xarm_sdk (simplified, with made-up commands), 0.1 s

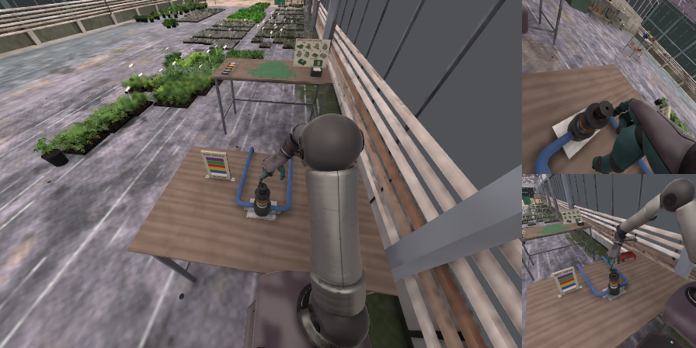R 504 153 191, 0 0 -100, -36 93 0, 55, tips 15 2 124, 12 100 124, 6 44 74, -10 40 66, -22 39 59. Base. Camera 22 163 777, 66 5 -75, 8 -100 0
arm.set_servo_cartesian([503.6, 153.2, 191.3, -179.9, 0.0, -158.8])
arm.set_gripper_position(483)
arm.move_thumb(14.8, 2.3, 124.4)
arm.move_index(12.2, 99.7, 123.5)
arm.move_middle(5.7, 43.9, 74.0)
arm.move_ring(-9.7, 39.8, 66.5)
arm.move_little(-21.5, 38.7, 59.2)
base.move(0.0, 0.0, 0.0)

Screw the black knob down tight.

arm.set_servo_cartesian([479.5, 129.7, 191.1, -179.8, 0.0, -158.6])
arm.set_gripper_position(436)
arm.move_thumb(14.9, 2.4, 124.4)
arm.move_index(13.2, 88.7, 125.5)
arm.move_middle(5.7, 43.9, 74.1)
arm.move_ring(-9.8, 39.8, 66.5)
arm.move_little(-21.4, 38.7, 59.3)
base.move(0.4, 0.0, -0.1)
